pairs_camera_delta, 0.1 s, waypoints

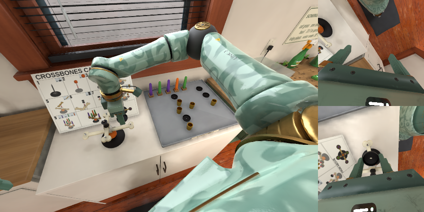R -158 47 492, -1 68 73, 30 70 -65, 45. L -348 203 204, 0 67 74, -45 66 -60, 110. Base. Head -37 48. Camera 550, 0 -67 -74

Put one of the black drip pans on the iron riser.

R: position x=-35 y=-10 z=-18 rotation rx=+0.7 ry=+0.2 rz=+0.7 grip=-6 | L: position x=+1 y=+0 z=+0 rotation rx=+0.0 ry=+0.3 rz=-0.3 | base forward=+1 left=+0 turn_left=+0.0 | head pan=+0.1 tilt=+0.0
